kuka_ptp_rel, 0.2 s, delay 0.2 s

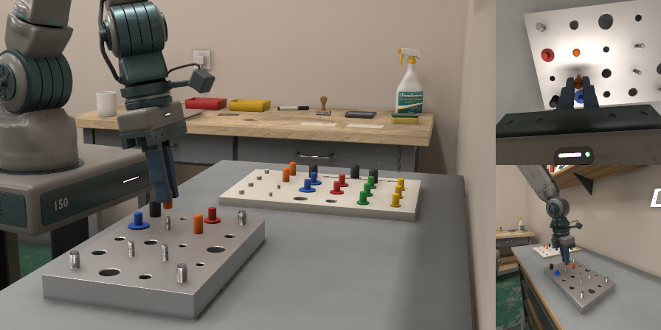R joints 10 18 -17 126 22 30 -53, 453 -157 85, 17 2 -98, 15 -99 0, 12. Torso joints 514. Camera 941 -878 315, -44 87 -22, 89 45 0

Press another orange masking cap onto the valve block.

PTP_REL {A1 1.23, A2 1.77, A3 1.36, A4 0.37, A5 1.64, A6 -2.06, A7 -1.68}
GRIP(0.3)
